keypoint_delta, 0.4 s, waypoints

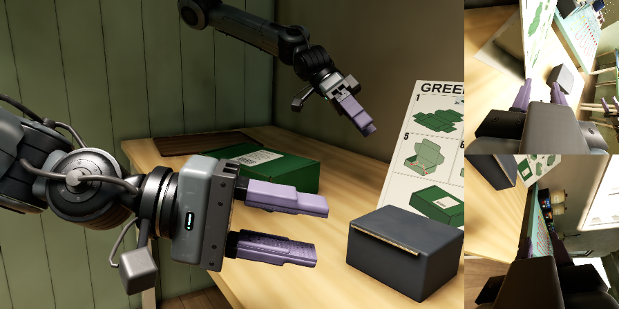R 70 159 299, 98 15 -12, 15 -99 -2, 40. L 277 146 724, 43 59 -68, -46 -50 -73, 40. Base. Camera 322, 0 28 96, 100 0 0

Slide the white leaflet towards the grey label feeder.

R500500500500500499500500499 L549541535509451484525450472 B500500500
